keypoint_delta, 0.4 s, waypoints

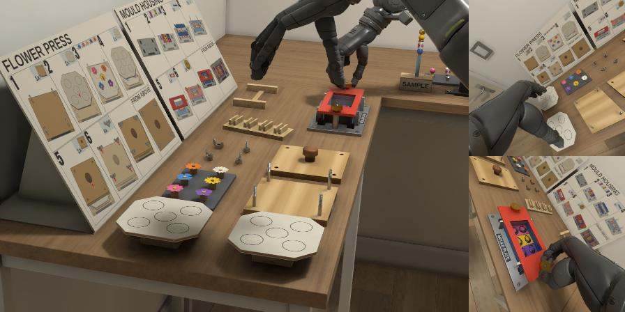R 286 476 1704, 0 100 0, -94 0 -34, 17, tips 15 31 124, 24 63 126, 6 63 125, -9 41 58, -21 40 53. L 105 282 1055, 0 100 0, 97 0 -25, 96, tips 15 12 123, 21 -106 124, 4 -106 125, -13 -107 122, -28 -104 102. Base. Camera 1340, 1 37 93, 100 -3 0

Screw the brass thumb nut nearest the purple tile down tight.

R500500499486500479515501520t503519493i498487496m500490496r499501499l500500500 L500500500 B500500500
